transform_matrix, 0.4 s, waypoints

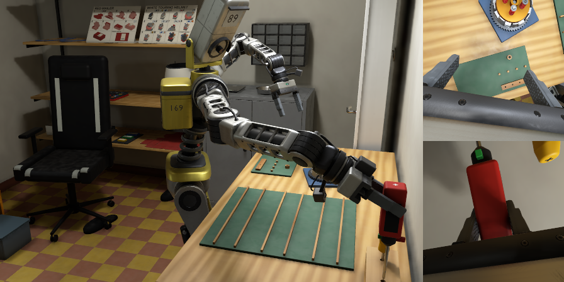R 364 -848 251, 80 -37 -48, 42 91 0, 42. L 393 74 223, 27 -35 -90, -79 -61 0, 110. Base. Camera -70 -1602 640, 8 95 -30, 100 -9 -1
right matrix: -0.433 0.416 0.800 0.364 0.196 0.910 -0.367 -0.848 -0.880 -0.002 -0.476 0.251; gripper: 0.042
left matrix: 0.554 -0.789 0.266 0.393 -0.709 -0.615 -0.345 0.074 0.436 0.002 -0.900 0.223; gripper: 0.110
base: 0.000 0.000 0.000

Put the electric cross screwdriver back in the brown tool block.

right matrix: -0.435 0.416 0.799 0.364 0.203 0.910 -0.362 -0.848 -0.877 0.005 -0.480 0.231; gripper: 0.025
left matrix: 0.555 -0.787 0.269 0.393 -0.708 -0.617 -0.343 0.075 0.436 0.000 -0.900 0.224
